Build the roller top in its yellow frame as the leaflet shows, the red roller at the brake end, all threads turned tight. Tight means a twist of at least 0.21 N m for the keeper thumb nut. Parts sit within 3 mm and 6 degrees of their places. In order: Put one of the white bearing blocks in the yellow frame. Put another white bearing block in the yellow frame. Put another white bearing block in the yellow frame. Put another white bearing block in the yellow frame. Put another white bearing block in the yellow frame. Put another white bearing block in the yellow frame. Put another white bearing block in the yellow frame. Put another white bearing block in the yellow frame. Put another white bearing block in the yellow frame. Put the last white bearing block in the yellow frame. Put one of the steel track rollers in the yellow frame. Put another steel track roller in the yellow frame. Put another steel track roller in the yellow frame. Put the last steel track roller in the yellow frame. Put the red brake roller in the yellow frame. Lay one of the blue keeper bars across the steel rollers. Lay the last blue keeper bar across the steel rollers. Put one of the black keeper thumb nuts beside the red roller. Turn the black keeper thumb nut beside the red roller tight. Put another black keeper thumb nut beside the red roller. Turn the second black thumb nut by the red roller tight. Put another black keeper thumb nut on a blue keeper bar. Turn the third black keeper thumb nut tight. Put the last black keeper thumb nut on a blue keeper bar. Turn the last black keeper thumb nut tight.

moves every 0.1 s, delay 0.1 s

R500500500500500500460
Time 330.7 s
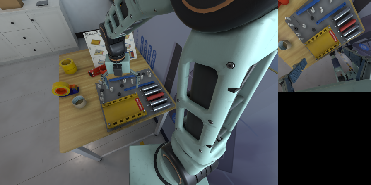C553 R480615346500600499600500505138e521501283

R498504503500501500460
R494509509500503500460
R487518517500505500460
R481526525500507500460
R477533531500509500460
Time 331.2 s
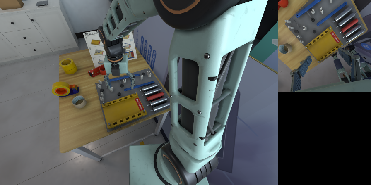C553 R476621351500600499600500500101e518504288

R475536533500510500460
R474537534501510501460
R473537535501510501465
R474537536501511501500
R473537536501511501500
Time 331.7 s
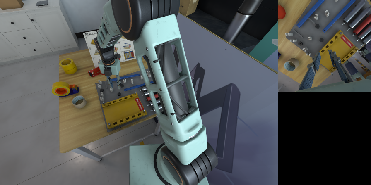C553 R462641370501600498598499481030e503518310

R475535534502510501500
R477533532502509501500
R480528526501507501500
R484524520501506501500
R490518513502504501500
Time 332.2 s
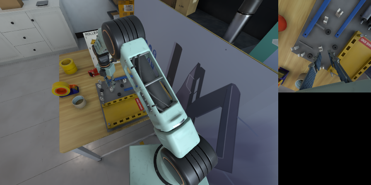C553 R450658386500600498594499465030e491540324

R496513506
R499508502501501500500
hold
hold
hold
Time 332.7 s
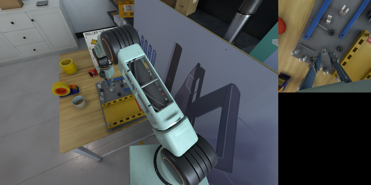C553 R448664389500600500592500462030e488546327

R500510501500498501500
R499519502500496501500
R499520502
R499515501500499500478
R500508500
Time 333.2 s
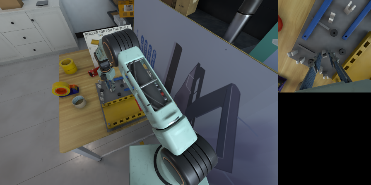C553 R447670389500600500594500465029e488550329

hold
hold
hold
hold
R500498500
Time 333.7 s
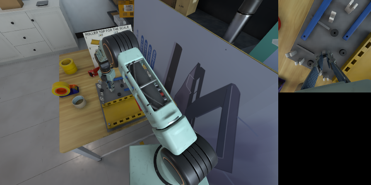C553 R448672389500600500594500465013e487552330

R500491500
R500481500
R500467499500502500500
R500459494500505500500
R500467477500516499500
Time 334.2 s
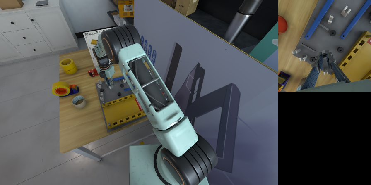C553 R448659388499600500593501462013e489543325

R500481461499528499500
R500491449499536500500
R501498444499540500500
R501506451500536500500
R500513463500527499500
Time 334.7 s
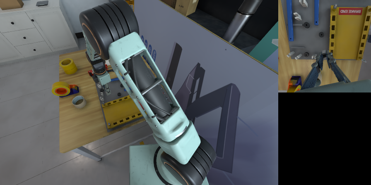C553 R448655363499600501552501415013e486527308

R500521478499516499500
R500525491499507500500
R501522498
R501514499
R500507499
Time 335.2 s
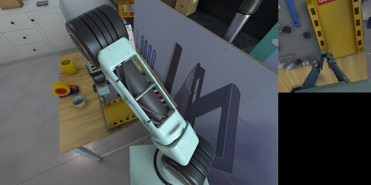C553 R448665357500600500538500408013e481531307

hold
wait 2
R499501500
R498503501
R498505500
R499505500
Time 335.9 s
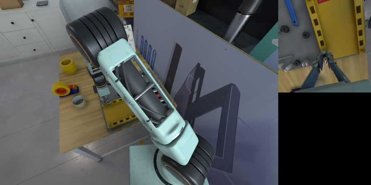C553 R447667357500600500538500408013e480532308

R499504500
R500504500
R500505500
R499505500
R499504500
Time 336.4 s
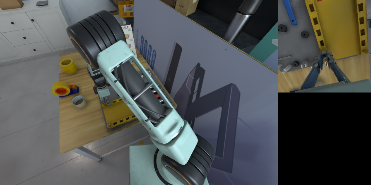C553 R447669357499600500538500408013e480534309

R500504500
R500505500
hold
hold
R500500500
hold
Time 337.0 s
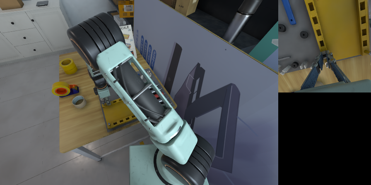C553 R447671357500600500538500408013e479535309

hold
hold
R500500500500500500512
hold
hold
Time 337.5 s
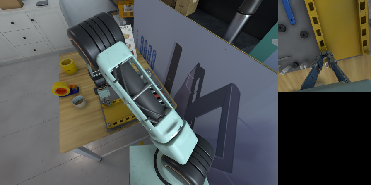C553 R447671357499600500538500408025e479534309

hold
R500498500
R500491500
R501482501500499500504
R504472505500497500500
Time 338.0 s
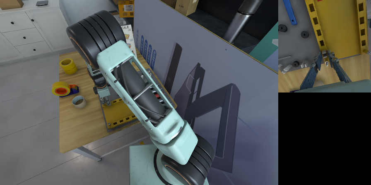C553 R447668357499600500539500408025e480533308

R510469513500493500500
R520479527500486500500
R529492539499479499500
R534499544499476499500
R535500545500475500500
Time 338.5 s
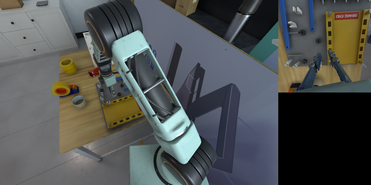C553 R459657373500600499565499424029e491530315

R535500546500474500500
R535501546500474500500
R535501545500475500500
R535500545501475500500
R532501542501477500500
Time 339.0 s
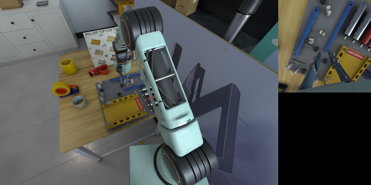C553 R479657398500600499593500463029e505538331

R527503536500480500500
R518509525500486500500
R510514514501492500500
R503515505
R501511501
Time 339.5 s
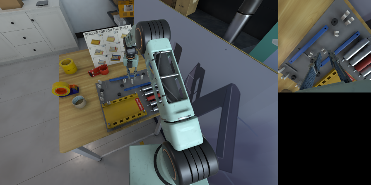C553 R488663410500600499599500485029e511548339

R500505500
hold
hold
R499498500500492500500
R498495500500483500500
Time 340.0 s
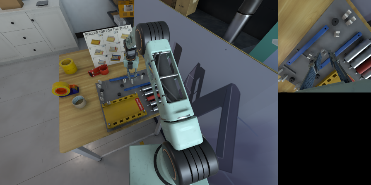C553 R488664410500600500599500490029e511548339

R498494501500477500500
R498496501500475500500
R498502501500483500500
R499507500500493500500
R500506500
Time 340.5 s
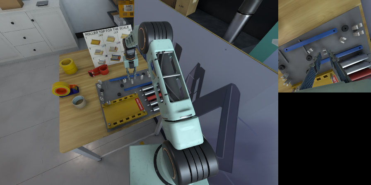C553 R487663410500600500597500523029e513548340

hold
hold
hold
R500510499500498501500
R501519499500496501500
R501520499500497500500
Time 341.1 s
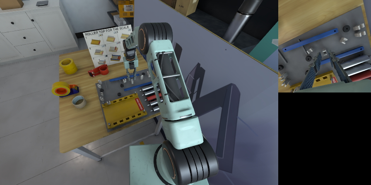C553 R487667410500600500597500525029e514551341

R500515500500499500478
R500508500
hold
hold
R500500499
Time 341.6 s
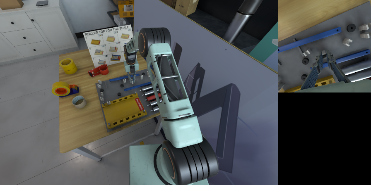C553 R487672410500600499596501527014e513553342

hold
R500498500
R500490500
R499481499
R496472494500505500500
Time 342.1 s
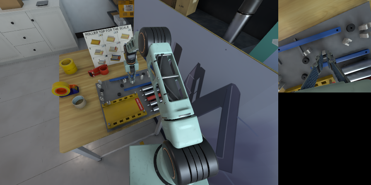C553 R487669410500600500596500527013e514550341

R491469485500513500500
R482478470500526500500
R474491456499537500500
R469499450499541500500
R469500449499543499500
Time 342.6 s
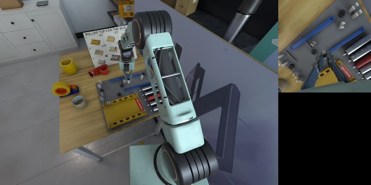C553 R480659397499600500600501490013e508538331

R470500449499544499500
R469499450500544500500
R471500452500541500500
R475502457500536500500
R482509470499526500500
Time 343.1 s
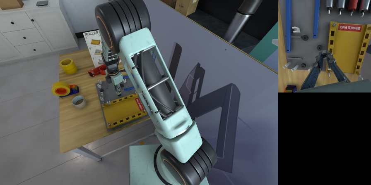C553 R461659367500600501556501417013e489527310

R490515484499515500500
R496517494
R499514498
R500507500500500501500
hold
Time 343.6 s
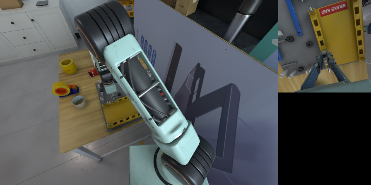C553 R457666361500600500538500408013e485530310

hold
hold
hold
R499501500500500499500
R498502501500500498500
R497503501
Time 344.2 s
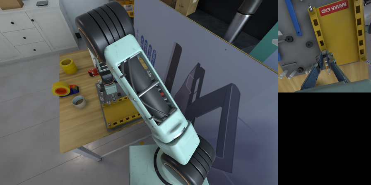C553 R457666361500600500538500408013e484531310

R498504500
R500505500
R500505500
R500505500
R500507500
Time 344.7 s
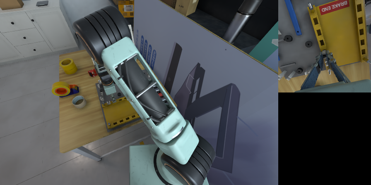C553 R456668361501600500538500408013e483532311

R500509500
R500501500
hold
R500501500
hold
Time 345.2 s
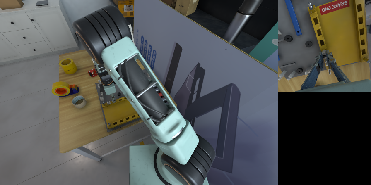C553 R456668361501600500538500408013e483532310

hold
hold
R501499500
R501497500
hold
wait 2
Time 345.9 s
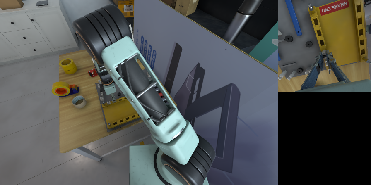C553 R456667361501600500538500408013e483531310

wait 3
R500499500500500501500
R500500500
R500502500
R500504500
R500505500
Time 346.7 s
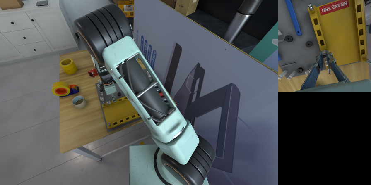C553 R456668361500600500538500408013e483532310

R500505500
R500506500
R500507500
R500505500
R499503500
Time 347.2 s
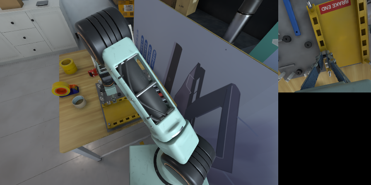C553 R457670361500600500538500408013e483533311

hold
hold
R500500500500500500512
hold
hold
